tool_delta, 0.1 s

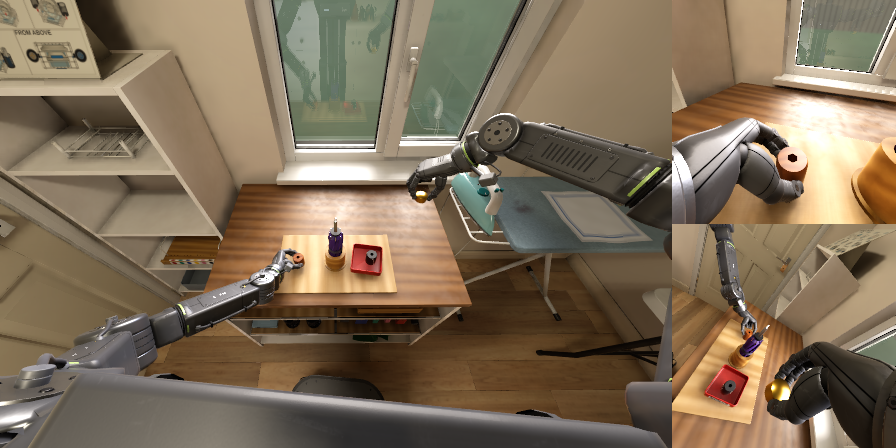R 217 411 412, -1 100 0, -94 -1 34, 22, tips 12 21 104, 20 55 105, 5 56 105, -8 36 47, -18 35 42. L -138 717 399, 61 71 36, 51 0 -86, 32, tips 12 -15 104, 20 -60 106, 5 -60 105, -8 -34 55, -18 -33 49. Base. Head 5 52. Camera 762, 0 79 61, 100 0 0

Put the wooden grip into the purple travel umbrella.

R500500500500500500485t501515496i499492498m500492497r500500500l500500500 L508500492500500500484t502480495i499510497m500508497r500500498l501500499 B500500500
